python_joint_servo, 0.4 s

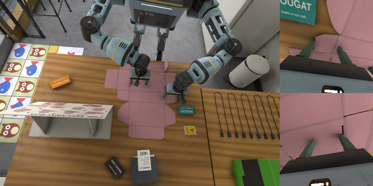R joints 116 15 -98 89 85 -80 68, 510 -25 15, 1 0 -100, 12 -99 0, 80. L joints 110 34 -88 86 -97 84 -122, 571 182 23, 0 -5 -100, 11 -99 5, 76. Torso joints 358. Base. Camera 984 -17 889, -42 1 -91, -15 99 8
right.servo_j([2.017, 0.260, -1.714, 1.547, 1.485, -1.403, 1.184])
right.gripper.move(0.080)
left.servo_j([1.926, 0.598, -1.537, 1.502, -1.684, 1.459, -2.126])
left.gripper.move(0.076)
torso.move(0.358)
base.move(0.000, 0.000, 0.000)

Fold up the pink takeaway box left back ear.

right.servo_j([2.005, 0.252, -1.726, 1.535, 1.476, -1.396, 1.183])
left.servo_j([1.982, 0.547, -1.504, 1.489, -1.642, 1.521, -2.095])
left.gripper.move(0.075)
